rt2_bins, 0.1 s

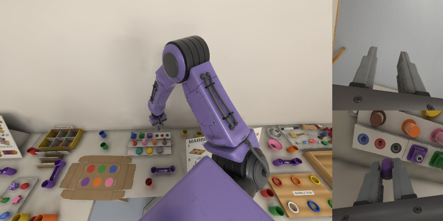R 463 -262 146, -1 0 -100, 17 99 0, 19. L 267 539 160, 0 0 -100, -90 44 0, 33. Base. Head -38 48. Camera 112 -48 765, 53 -41 -74, -62 -79 0

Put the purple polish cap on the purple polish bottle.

0 134 137 125 128 128 135 254 128 128 128 128 128 128 166 128 128 128 128 128
